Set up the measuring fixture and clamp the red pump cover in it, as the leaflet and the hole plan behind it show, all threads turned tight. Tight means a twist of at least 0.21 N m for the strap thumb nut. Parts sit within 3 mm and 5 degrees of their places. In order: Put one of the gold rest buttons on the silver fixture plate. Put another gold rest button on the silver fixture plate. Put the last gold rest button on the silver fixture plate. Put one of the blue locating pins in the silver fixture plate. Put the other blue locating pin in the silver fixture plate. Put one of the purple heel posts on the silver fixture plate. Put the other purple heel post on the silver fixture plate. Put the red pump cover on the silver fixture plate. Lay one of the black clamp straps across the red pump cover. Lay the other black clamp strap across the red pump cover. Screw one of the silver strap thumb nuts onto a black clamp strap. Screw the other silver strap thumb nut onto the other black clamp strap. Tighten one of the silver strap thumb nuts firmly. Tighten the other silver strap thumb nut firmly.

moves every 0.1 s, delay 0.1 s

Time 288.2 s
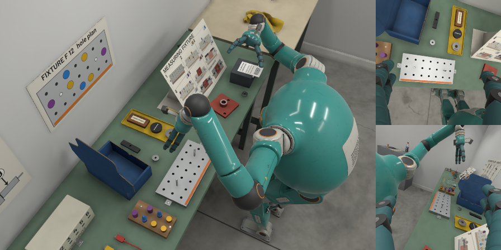C552 R556739530468506405411464527126t500425646i512574647m488574647e613796606 L487730427474590535538477590126t500575645i512426647m488426647e540727365

hold
R497500505
R492501514501501500500
R485502525502503499500
R479503534505505497500
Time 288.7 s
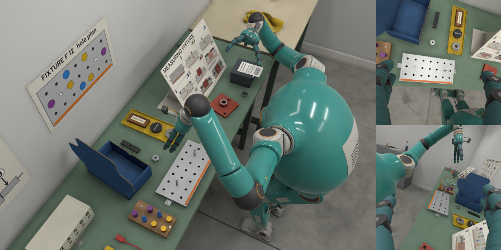C552 R552740536467508406411464529126t500425646i512574647m488574647e613795606 L487730427474590535538477590126t500575645i512426647m488426647e540727365

R476503539508507495500
R475502541510510493500
R476502539511512493500
R478502537512513492500
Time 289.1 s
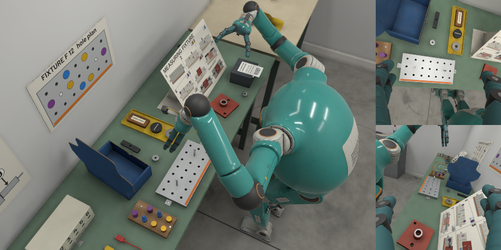C552 R543741551457522412412467535126t500425646i512574647m488574647e614788609 L487730427474590535538477590126t500575645i512426647m488426647e540727365

R478502536512514492500
R478502536511514492500
R478502536511513492500
R479502536511513492500
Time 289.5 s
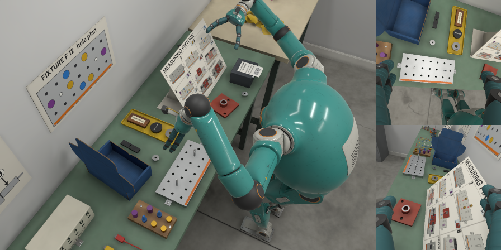C552 R531743570444544429417471547126t500425646i512574647m488574647e615772613 L487730427474590535538477590126t500575645i512426647m488426647e540727365

R482502537511514492500
R485503538511514492500
R490503540511513492500
R495503541511513491500
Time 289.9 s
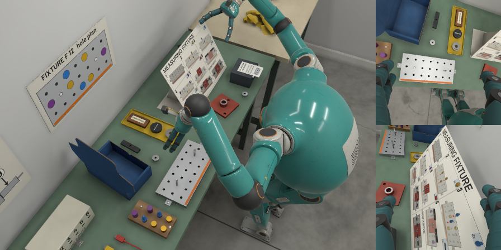C552 R525744585439559447423472557126t500425646i512574647m488574647e614764614 L487730427474590535538477590126t500575645i512426647m488426647e540727365

R502503540511514491500
R509504539511514492500
R517504536511513492500
R524504532511513491500
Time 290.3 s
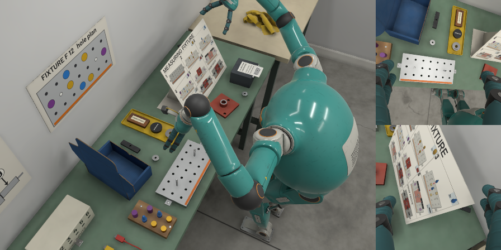C552 R527746603439574470432472567126t500425646i512574647m488574647e616755614 L487730427474590535538477590126t500575645i512426647m488426647e540727365

R529503528510513490500
R533503525510513490500
R535503521511513492500
R535503517512513494500
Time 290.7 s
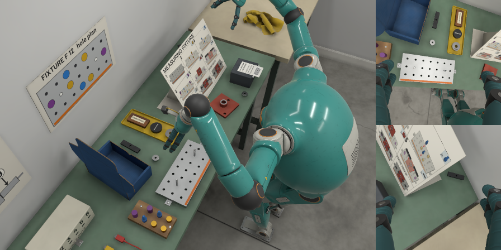C552 R542748617448585497444468576126t500425646i512574647m488574647e628748614 L487730427474590535538477590126t500575645i512426647m488426647e540727365

R535503514513512495500
R535503514514512495500
R535503514513512494500
R536503514511512493500
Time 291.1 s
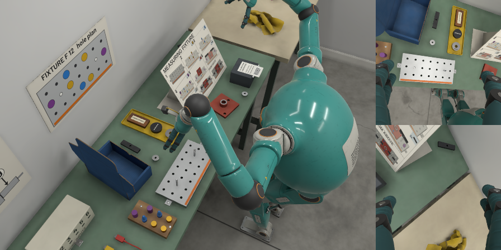C552 R558749624456587524455456578126t500425646i512574647m488574647e644742612 L487730427474590535538477590126t500575645i512426647m488426647e540727365

R538503515509512490500
R540503517506512488500
R541504518502511488500
R542504519500509489500e526475479
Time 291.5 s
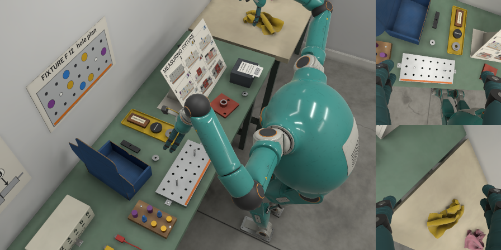C552 R576751632476589538462455581126t500425646i512574647m488574647e656733605 L487730427474590535538477590126t500575645i512426647m488426647e540727365

R538503517499505492500e526476477
R530502512499503496500e522481479
R518501507
R507501503
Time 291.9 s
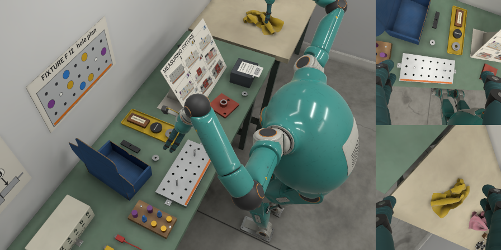C552 R589752637485591538464459584126t500425646i512574647m488574647e664726598 L487730427474590535538477590126t500575645i512426647m488426647e540727365

hold
hold
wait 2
B500500501
B503497509
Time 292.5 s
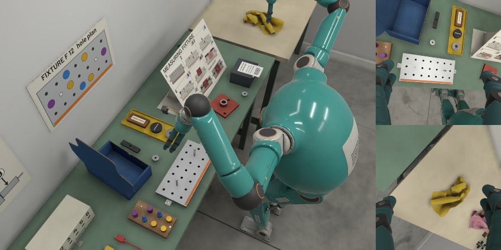C552 R589752637485591538464459584126t500425646i512574647m488574647e666724596 L487730427474590535538477590126t500575645i512426647m488426647e540727365

B507492524
B512487540
B516482553
B520479562
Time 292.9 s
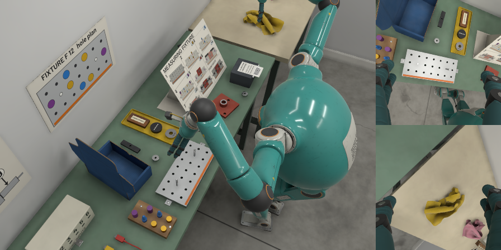C552 R570752640481591536455459579126t500425646i512574647m488574647e650724608 L491730420470590532528476593126t500575645i512426647m488426647e550727363

B521478567
B522478569
B521478568
B519480562
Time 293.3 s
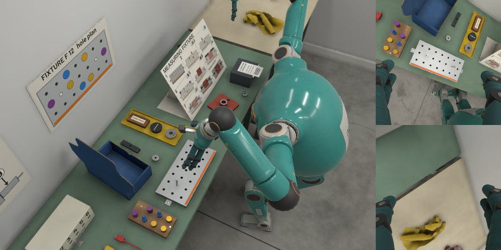C552 R537752640475591532441459570126t500425646i512574647m488574647e626725621 L499730409465590526510476597126t500575645i512426647m488426647e565727364

B516483552
B512487539
B507492525
hold
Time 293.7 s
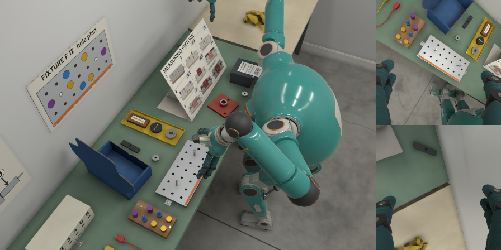C552 R511752636470591528432459561126t500425646i512574647m488574647e599725631 L507730402461590520496477597126t500575645i512426647m488426647e581727367

hold
hold
hold
hold
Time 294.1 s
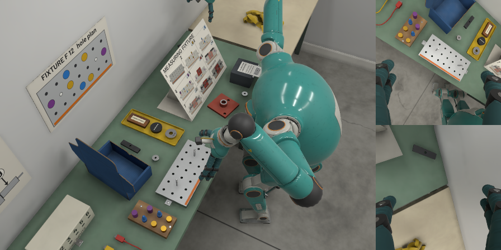C552 R510752635470591528431459560126t500425646i512574647m488574647e597724631 L508730401461590520495477597126t500575645i512426647m488426647e582727368

L497504499t500495500i500505500m500505500
L494508496500501500500t500488500i500512500m500512500
L490512494500502499500t500488500i500512500m500512500
L487516493499504498500t500490500i500511500m500511500
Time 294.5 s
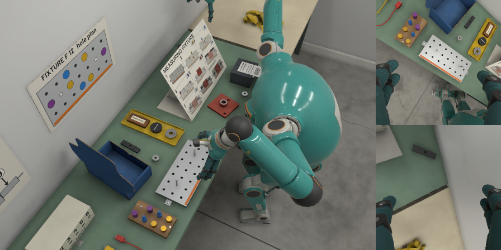C552 R510752635470591528431459560126t500425646i512574647m488574647e597724631 L506733400462590520497477597111t500565646i512437647m488437647e583727368

L485519492498506498500t500493500i500511500m500511500
L484520491498509497500t500495500i500511500m500511500
L484520491498510497500t500495500i500511500m500511500
L484520491497510497500t500494500i500511500m500511500
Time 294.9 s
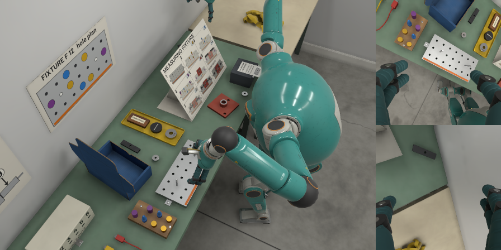C552 R510752635470591528431459560126t500425646i512574647m488574647e597724631 L499742396469592522508479597090t500557646i512450647m488450647e578728367

L485519491496511497500t500492500i500511500m500511500
L485518492497511496500t500491500i500511500m500511500
L485518492497511496500t500491500i500512500m500512500
L485519492496511497500t500491500i500512500m500512500
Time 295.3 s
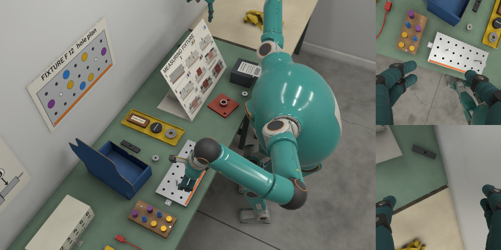C552 R510752635470591528431459560126t500425646i512574647m488574647e597724631 L493749393477595523521482596070t500548646i512461647m488461647e572730367

L485519492496510498500t500492500i500512500m500512500
L485519492496510497500t500492500i500512500m500512500
L485518492496511497500t500489500i500506500m500506500
L485518492496511498500t500488500i500505500m500505500
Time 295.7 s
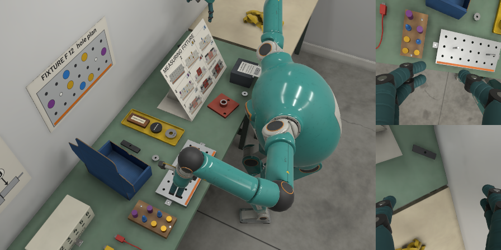C552 R510752635470591528431459560126t500425646i512574647m488574647e597724631 L486758389485597520538487592044t500537646i512476647m488476647e561735367

L485518492496511498500t500487500
L485518492496510498500t500496499i500505499m500505499
L486519493496510498500t500487495i500512496m500512496
L486519493496511498500t500495499i500503499m500503499
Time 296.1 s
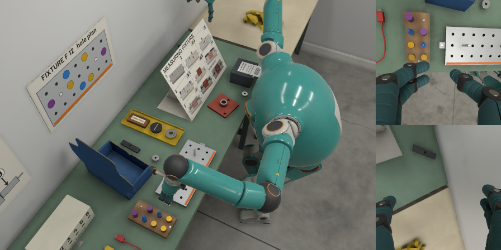C552 R510752635470591528431459560126t500425646i512574647m488574647e597724631 L481765386491598517550490586029t500526646i512480646m488480646e555738368

L486519493496511498500t500488497i500506498m500506498
L486519493496511499500t500502502i500494502m500494502
L486519492495511499500
L486518493495510499500
